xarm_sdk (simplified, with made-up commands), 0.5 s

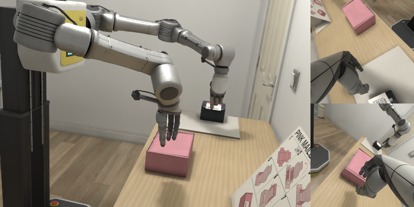R 601 -322 153, 3 0 -100, 1 100 0, 35, tips 14 25 134, 25 76 135, 7 76 135, -11 77 131. L 723 204 150, -6 56 -82, -8 82 57, 27, tips 14 -21 134, 16 -81 136, 6 -47 80, -11 -44 71. Base. Camera 753 -1254 559, -19 94 -30, 97 23 9
right.set_servo_cartesian([601.4, -321.7, 153.1, -179.8, 1.9, 179.5])
right.set_gripper_position(285)
right.move_thumb(14.4, 25.1, 133.9)
right.move_index(24.7, 75.7, 135.2)
right.move_middle(6.5, 76.5, 135.0)
right.move_ring(-11.5, 76.7, 131.3)
left.set_servo_cartesian([722.8, 204.1, 149.7, 145.4, -0.3, -174.0])
left.set_gripper_position(221)
left.move_thumb(13.7, -21.0, 134.0)
left.move_index(16.2, -81.3, 135.5)
left.move_middle(6.4, -46.8, 80.4)
left.move_ring(-10.7, -43.6, 71.3)
base.move(0.0, 0.0, 0.0)

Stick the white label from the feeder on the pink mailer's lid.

right.set_servo_cartesian([601.2, -321.4, 153.3, -179.8, 1.9, 179.5])
right.move_thumb(14.6, 25.0, 134.4)
right.move_index(24.7, 76.0, 135.7)
right.move_middle(6.5, 76.4, 135.5)
left.set_servo_cartesian([731.1, 247.7, 168.9, 126.1, 0.0, -178.8])
left.set_gripper_position(136)
left.move_thumb(14.5, -29.0, 133.1)
left.move_index(16.8, -71.1, 134.6)
left.move_middle(6.4, -46.9, 80.4)
left.move_ring(-10.7, -43.6, 71.7)
